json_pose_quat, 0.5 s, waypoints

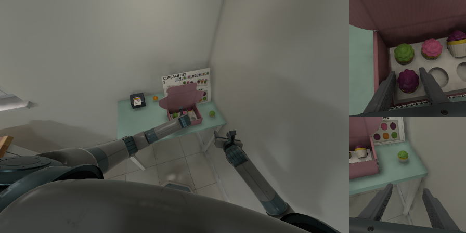R 531 -217 136, 77 2 -64, 2 -100 0, 69. L 632 97 44, 51 24 -82, 42 -91 0, 53. Base. Head 11 54. Camera 126 13 825, 57 12 -82, 20 -98 0
{"right": {"position": [0.531, -0.217, 0.136], "rotation": [0.004, -0.906, -0.009, -0.423], "gripper": 0.069}, "left": {"position": [0.632, 0.097, 0.044], "rotation": [0.066, -0.932, -0.207, -0.291], "gripper": 0.053}, "base": [0.000, 0.000, 0.000], "head": [0.201, 0.951]}

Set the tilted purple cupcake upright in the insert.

{"right": {"position": [0.552, -0.201, 0.142], "rotation": [0.035, -0.921, 0.024, -0.387]}, "left": {"position": [0.619, 0.090, 0.075], "rotation": [0.065, -0.932, -0.207, -0.290]}, "head": [0.198, 0.951]}
